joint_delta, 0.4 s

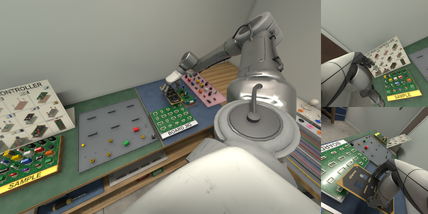R joints 77 86 -124 80 -10 50 61, 539 -491 99, 2 1 -100, 25 97 1, 68, tips 12 9 134, 26 91 135, 7 94 135, -12 47 60. L joints 52 74 -16 126 74 -100 54, 579 344 418, 0 0 -100, -100 0 0, 104, tips 9 10 133, 25 -112 135, 6 -113 135, -11 -113 131. Torso joints 819. Base. Head -39 48. Camera 116 -51 636, 51 -42 -75, -63 -77 0

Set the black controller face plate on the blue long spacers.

R439518511379530614419486t501524497i499488499m500488498r500499500 L500500500500500500500500 B500500500 E501500
